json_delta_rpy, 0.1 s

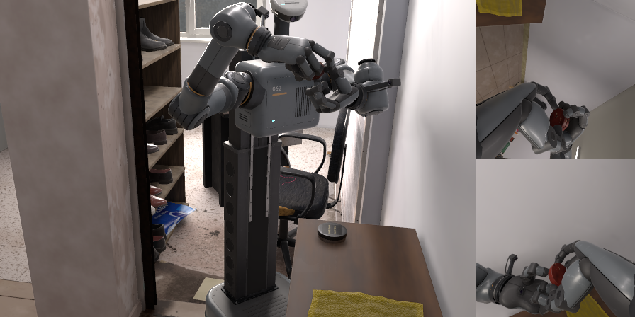R 637 -320 1402, 18 65 -74, 94 11 32, 19, tips 16 22 108, 26 69 109, 6 45 64, -14 43 56. L 632 -324 1407, -16 -66 74, -36 73 58, 18, tips 17 -23 109, 26 -70 110, 6 -45 63, -14 -43 57. Camera 1451 -1014 1631, -80 48 -37, 51 86 1

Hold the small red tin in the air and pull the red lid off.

{"right": {"position": {"x": -0.1, "y": -0.9, "z": 1.0}, "grip": 0.03}, "left": {"grip": 0.00}}
